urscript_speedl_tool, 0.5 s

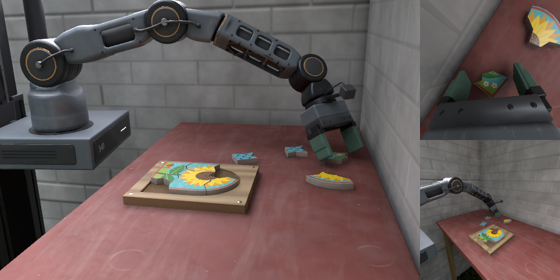R 276 284 846, 30 82 -49, -86 0 -52, 84. Camera 1176, -1 29 96, 100 3 0

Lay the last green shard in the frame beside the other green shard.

speedl(in_tool([-0.001, -0.001, 0.001, -0.01, 0.00, 0.00]), a=5)
rq_move(89)
